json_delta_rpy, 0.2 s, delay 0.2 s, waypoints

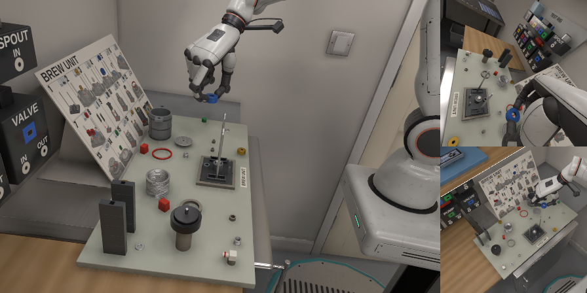R 606 -54 1025, 0 -1 -100, 55 84 0, 16, tips 24 40 154, 25 90 157, 9 64 90, -14 59 80, -31 59 72. Base. Camera 497 716 1342, 7 -86 -51, -98 -15 12

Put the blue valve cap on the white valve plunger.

{"arm": {"position": {"x": -25.4, "y": 52.6, "z": 27.5}, "rotation": {"roll": 0.5, "pitch": 0.1, "yaw": -4.0}, "grip": 0.00, "thumb": {"thumb_x": 0.8, "thumb_y": 5.0, "thumb_z": -1.7}, "index": {"index_x": 0.2, "index_y": -5.7, "index_z": -2.0}, "middle": {"middle_x": 0.0, "middle_y": 0.1, "middle_z": 0.0}, "ring": {"ring_x": 0.0, "ring_y": 1.8, "ring_z": -0.8}, "little": {"little_x": 0.8, "little_y": -0.5, "little_z": 0.6}}, "base": {"forward": 0.1, "left": 0.3, "turn_left": 0.0}}
